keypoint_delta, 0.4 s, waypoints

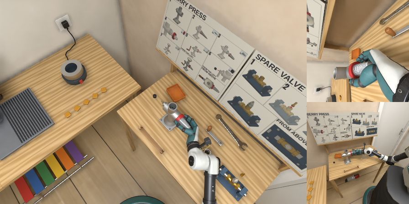R 133 983 404, -67 1 74, 65 50 57, 62, tips 15 8 125, 21 85 125, 4 85 126, -13 85 122, -27 85 110. Base. Camera 1968, 0 89 46, 100 0 0

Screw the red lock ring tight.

R501504501527490524475502478t501513499i500491500m500493498r500491500l500493499 B500500500
